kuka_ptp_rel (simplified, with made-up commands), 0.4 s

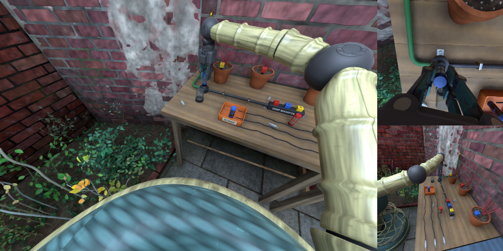R joints 107 0 80 64 110 89 -100, 818 226 101, 0 0 -100, -29 -96 0, 23. Torso joints 453. Camera 122 31 479, 60 26 -76, 40 -92 0

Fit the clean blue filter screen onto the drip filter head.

PTP_REL {A1 -0.48, A2 0.05, A3 -0.29, A4 0.32, A5 -0.31, A6 -0.56, A7 0.17}
GRIP(19.1)
